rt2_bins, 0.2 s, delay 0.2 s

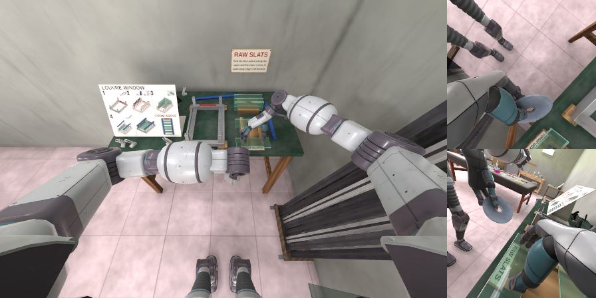R 672 -175 51, -22 2 -98, -11 99 5, 87, tips 22 4 153, 33 111 155, 9 112 155. L 485 -60 81, 78 -25 -57, 55 -17 82, 0, tips 21 -46 153, 34 -66 155, 8 -63 153. Base. Head 0 54. Camera 118 0 726, 58 0 -81, 0 -100 0

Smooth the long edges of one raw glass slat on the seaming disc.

0 127 128 123 128 128 128 68 127 128 128 128 128 128 128 128 128 122 129 121 128 130 128 255 128 128 128 128 128 128 128 128 128 128 128 128 128 128
